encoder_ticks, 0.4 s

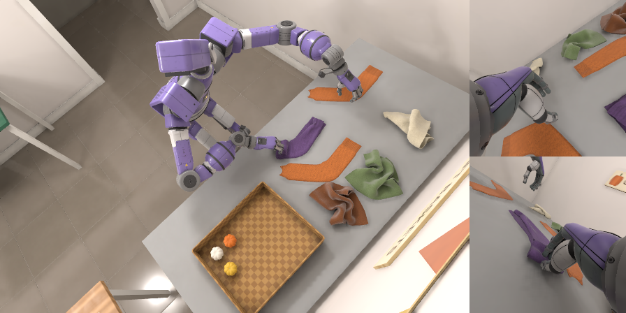R joints 68 51 -77 131 -8 -55 70, 457 -49 24, 38 19 -90, 81 40 43, 9, tips 15 34 124, 21 58 125, 4 59 125, -13 58 122. L joints 99 49 -59 81 62 -66 19, 656 278 135, 0 1 -100, -99 16 0, 47, tips 15 -16 124, 21 -78 125, 4 -78 125, -13 -78 122. Torso joints 386. Base. Camera 812 -579 1311, -36 28 -89, 85 49 -19
2827,2623,1171,3534,1957,1421,2842,9,15,34,124,21,58,125,4,59,125,-13,58,122,3170,2603,1371,2968,2754,1294,2263,47,15,-16,124,21,-78,125,4,-78,125,-13,-78,122,386,0,0,2048

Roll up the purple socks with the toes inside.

2836,2620,1170,3528,1982,1419,2833,0,15,39,124,21,50,126,4,51,125,-13,49,121,3170,2603,1371,2968,2754,1294,2263,47,15,-16,124,21,-78,125,4,-78,125,-12,-79,122,386,0,0,2048
